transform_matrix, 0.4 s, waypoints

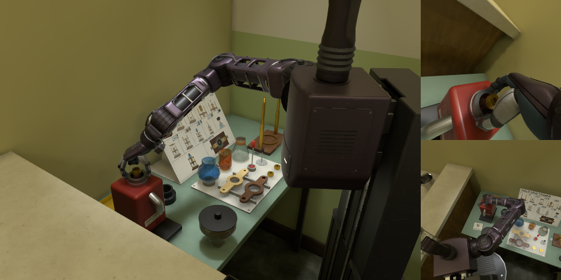R 531 -205 229, -1 0 -100, 100 8 -1, 55, tips 13 4 105, 20 71 105, 5 72 105, -8 34 55, -18 33 50. Base. Camera 241 658 860, 6 -86 -50, -100 -7 0
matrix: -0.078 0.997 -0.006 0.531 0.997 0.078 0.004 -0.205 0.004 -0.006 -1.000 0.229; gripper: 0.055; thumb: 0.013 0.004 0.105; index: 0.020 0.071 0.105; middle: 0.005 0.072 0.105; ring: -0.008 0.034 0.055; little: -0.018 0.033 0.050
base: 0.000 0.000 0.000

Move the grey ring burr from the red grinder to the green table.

matrix: -0.078 0.997 -0.006 0.531 0.997 0.078 0.004 -0.205 0.004 -0.006 -1.000 0.232; gripper: 0.038; thumb: 0.014 0.028 0.102; index: 0.019 0.059 0.104; middle: 0.005 0.058 0.103; ring: -0.008 0.034 0.051; little: -0.017 0.033 0.046
